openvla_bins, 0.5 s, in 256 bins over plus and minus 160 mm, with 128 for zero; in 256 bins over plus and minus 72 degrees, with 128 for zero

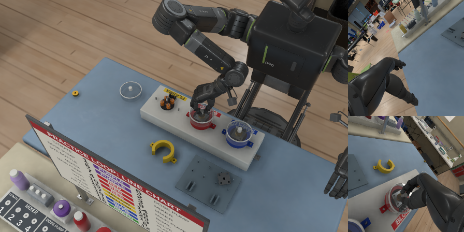R 109 -20 1333, -1 59 81, -100 -3 1, 6, tips 14 35 125, 24 54 125, 6 58 125, -10 43 56, -22 42 51. L 516 198 1117, 0 59 81, 53 -69 50, 96, tips 15 12 123, 21 -106 124, 4 -106 125, -13 -107 122, -28 -104 102. Base. Camera 1200, 0 -59 -81

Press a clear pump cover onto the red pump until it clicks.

128 130 131 128 128 128 0 130 128 128 128 128 128 128 128 128 128 128 128 128 128 128 128 127 128 128 128 128 255 128 128 128 128 128 128 128 128 128 128 128 128 128 128 128 128 128 128
